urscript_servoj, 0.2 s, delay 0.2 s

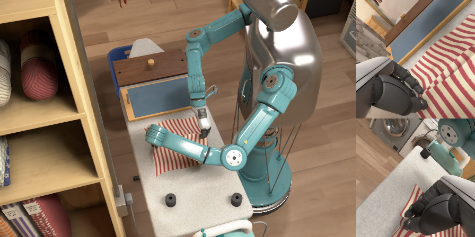R joints 77 -12 -86 80 76 -58 -12, 326 230 920, 0 0 -100, -19 98 0, 0, tips 14 36 126, 22 50 126, 4 49 127. L joints 52 44 -32 82 85 -84 -54, 526 276 920, 0 0 -100, -28 96 0, 3, tips 16 -39 125, 21 -64 125, 4 -49 127. Torso joints 303. Base. Camera 439 1228 2224, 0 -64 -77, -100 1 -1
servoj([1.3485, -0.2147, -1.5005, 1.3998, 1.3242, -1.0172, -0.2011]) # right
rq_move(255) # right
set_thumb([0.014, 0.036, 0.126]) # right
set_index([0.022, 0.050, 0.126]) # right
set_middle([0.004, 0.049, 0.127]) # right
servoj([0.9079, 0.7662, -0.5543, 1.4376, 1.4918, -1.4616, -0.9392]) # left
rq_move(247) # left
set_thumb([0.016, -0.039, 0.125]) # left
set_index([0.021, -0.064, 0.125]) # left
set_middle([0.004, -0.049, 0.127]) # left
set_torso([0.303])
set_base([0.000, 0.000, 0.0000])

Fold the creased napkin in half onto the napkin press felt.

servoj([1.3979, -0.2138, -1.5090, 1.4127, 1.3652, -1.0104, -0.1804]) # right
set_thumb([0.016, 0.057, 0.118]) # right
set_index([0.020, 0.037, 0.121]) # right
set_middle([0.005, 0.041, 0.123]) # right
servoj([0.9288, 0.7726, -0.5490, 1.4532, 1.5001, -1.4849, -0.9150]) # left
rq_move(255) # left
set_thumb([0.016, -0.051, 0.122]) # left
set_index([0.021, -0.059, 0.124]) # left
set_middle([0.004, -0.044, 0.124]) # left
